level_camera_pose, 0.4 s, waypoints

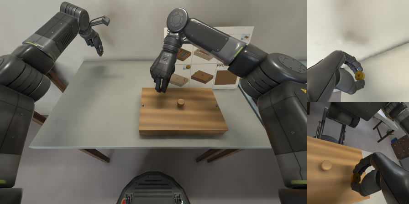R 45 339 333, 0 100 0, -50 0 -86, 20, tips 15 27 124, 24 61 125, 7 63 125, -10 42 56, -22 41 51. L -299 338 609, 0 100 0, 25 0 -97, 21, tips 15 -27 124, 24 -63 126, 6 -64 125, -10 -43 56, -22 -42 51. Base. Head 0 43. Camera 471, 0 80 60, 100 0 0
R511585333500600500450500414020t500500500i500500500m500500500r500500500l500500500 L425584402500600500525500403021t500500500i500500500m500500500r500500500l500500500 B500500500 E500500

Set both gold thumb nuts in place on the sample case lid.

R512584333499600500450500414005t502509498i499496499m499495498r500499500 L426584402500600500525500403006t501491498i499506498m500502499l501500501 B463414499 E499500
